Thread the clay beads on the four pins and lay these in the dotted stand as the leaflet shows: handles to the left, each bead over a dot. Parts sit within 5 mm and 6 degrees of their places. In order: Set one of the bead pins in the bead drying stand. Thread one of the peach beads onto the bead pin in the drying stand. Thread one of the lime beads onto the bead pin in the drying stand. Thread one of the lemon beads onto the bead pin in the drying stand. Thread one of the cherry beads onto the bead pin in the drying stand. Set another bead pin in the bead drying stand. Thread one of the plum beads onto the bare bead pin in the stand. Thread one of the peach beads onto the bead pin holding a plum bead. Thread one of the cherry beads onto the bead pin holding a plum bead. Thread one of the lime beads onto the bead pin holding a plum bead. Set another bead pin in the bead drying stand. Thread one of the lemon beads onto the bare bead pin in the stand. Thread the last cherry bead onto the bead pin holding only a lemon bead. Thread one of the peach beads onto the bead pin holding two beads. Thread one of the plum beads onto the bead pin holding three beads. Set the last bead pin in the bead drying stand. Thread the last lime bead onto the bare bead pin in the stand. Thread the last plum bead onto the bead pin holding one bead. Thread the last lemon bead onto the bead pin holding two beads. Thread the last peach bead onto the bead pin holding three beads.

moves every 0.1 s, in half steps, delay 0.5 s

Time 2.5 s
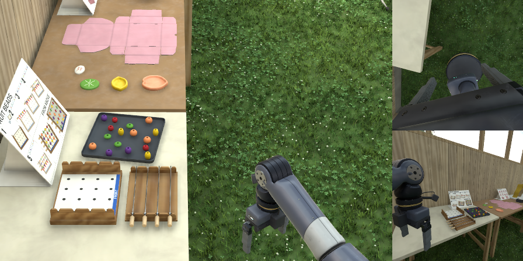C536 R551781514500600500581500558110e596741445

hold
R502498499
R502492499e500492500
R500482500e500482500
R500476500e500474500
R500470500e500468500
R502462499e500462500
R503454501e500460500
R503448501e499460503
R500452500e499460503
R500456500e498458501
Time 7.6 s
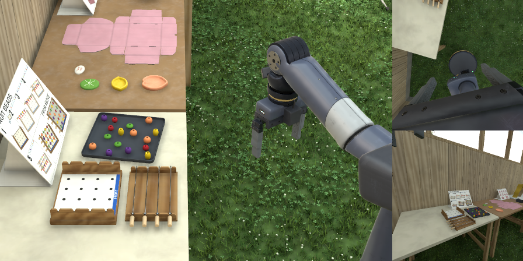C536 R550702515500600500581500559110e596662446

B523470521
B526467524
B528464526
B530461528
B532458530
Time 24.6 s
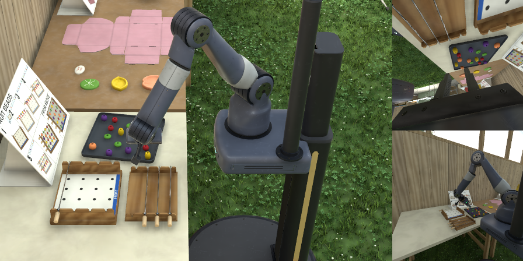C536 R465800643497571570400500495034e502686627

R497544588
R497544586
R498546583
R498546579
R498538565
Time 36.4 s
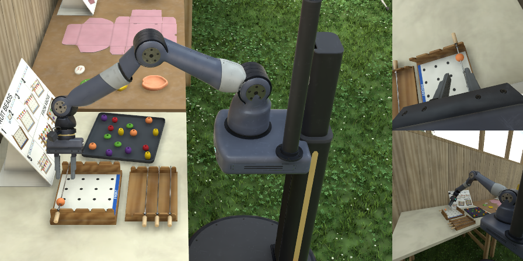C536 R403814610501588452400500497036e471714650

R522498583537500502500
R523498585538498502500
R522498583538498500500
R523500585538500500500
R523498585536500501500
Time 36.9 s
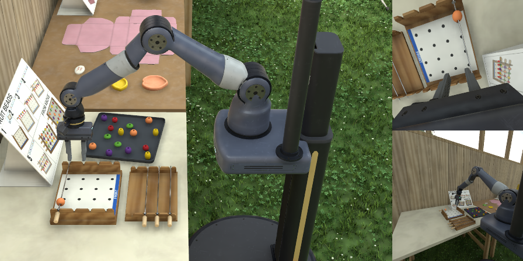C536 R409814633500599483400500496036e476705653

R522498583536500501500
R522504583537500502500
R522512583537498502500
R523520585538498500500
R523528586538500500500
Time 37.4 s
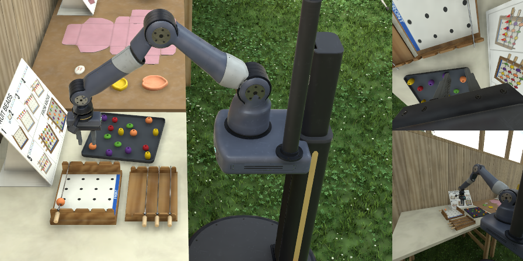C536 R414813656499598518400500496036e479700654

R523538585536500501500
R521542576532500502500
R517536558525500501500
R513524536518500500500
R508510516
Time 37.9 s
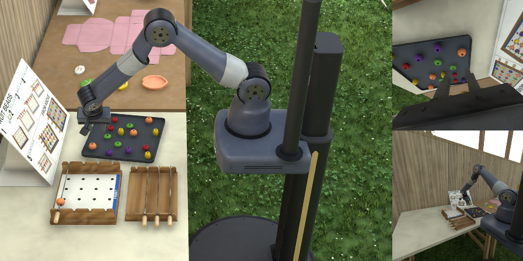C536 R419815679497587549400500495036e478702656

hold
hold
hold
hold
R503516501
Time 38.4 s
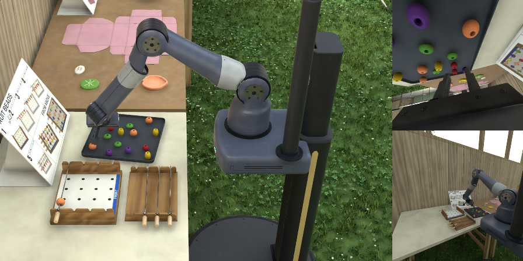C536 R423825696496571570400500495036e472711658

R503532501
R501538502
R503536501
R502530499
R502522499
R503512501
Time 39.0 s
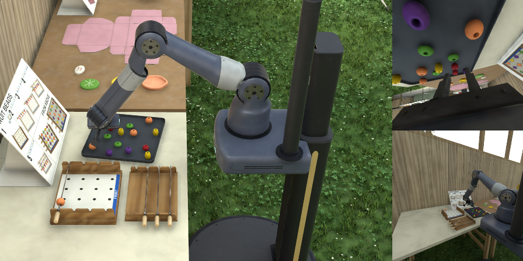C536 R424827697496571571400500495036e471713658

hold
hold
R500498500500500500464
hold
hold
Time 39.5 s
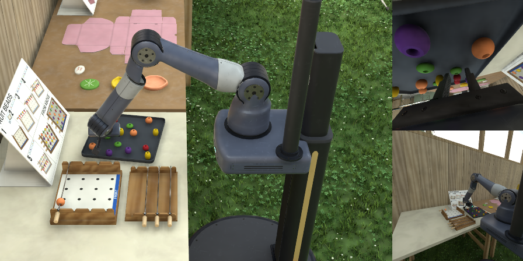C536 R424836697497571571400500495036e468720658

hold
R503494501498500501500
R503470501494500501500
R501444502487500500500
R496432497478500500500
R491430491471500499500
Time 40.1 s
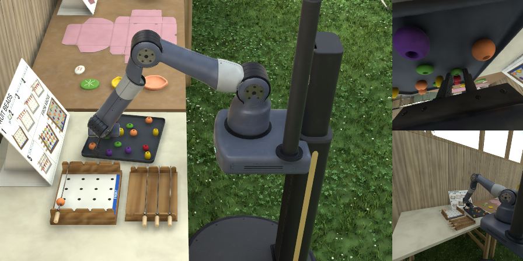C536 R424836697497571571400500495027e468721658

R483450479466500498500
R477474471463502498500
R473490466462502498500
R471498463462500500500
R471500463462500500500
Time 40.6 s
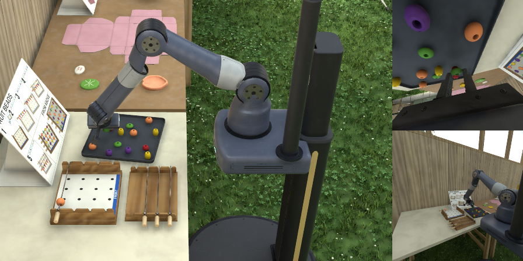C536 R423826697496577563400500495026e473710661

R471500463462500498500
R471500463462500498500
R471502463462502498500
R471502463460502499500
R472502460460500499500
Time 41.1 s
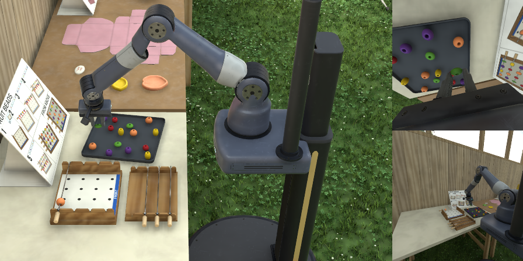C536 R417819688498594534400500495026e477703666

R472502460462500500500
R472502460462502500500
R476506458462502498500
R480508458462500498500
R483512455462500498500
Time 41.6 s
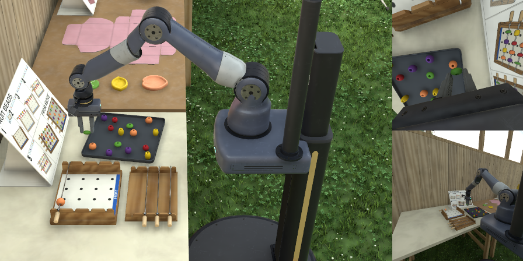C536 R408820677500600498400500496026e474708672

R486516451462502498500
R491522449462502498500
R496526449462500500500
R499524456469500499500
R502518468478502500500
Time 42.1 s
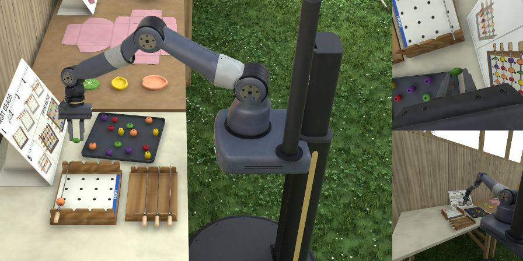C536 R401821666501593462400500496026e470719677

R502510481487502500500
hold
hold
hold
hold
